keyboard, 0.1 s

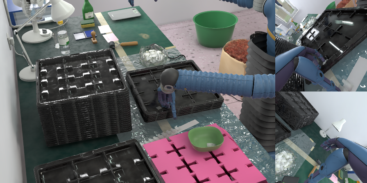R -10 795 2109, 0 100 0, -96 0 -29, 116, tips 15 -27 139, 23 111 142, 6 111 142, -11 112 137. L 80 1073 1457, 2 100 -8, 24 -8 -97, 61, tips 21 28 139, 23 -73 142, 5 -24 101, -8 -21 90. Camera 1919, -3 55 83, 100 6 0

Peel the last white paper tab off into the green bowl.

L> s1 x1
